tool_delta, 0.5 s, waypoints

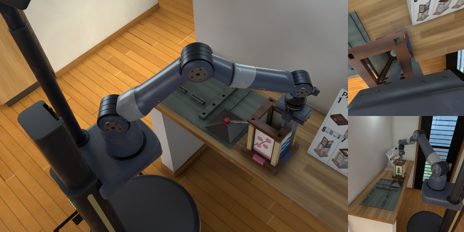R 305 1072 781, 0 100 1, 72 1 -70, 29. Base. Camera 1298, -8 78 63, 99 11 0

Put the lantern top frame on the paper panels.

R501501510499501501471 B500500500
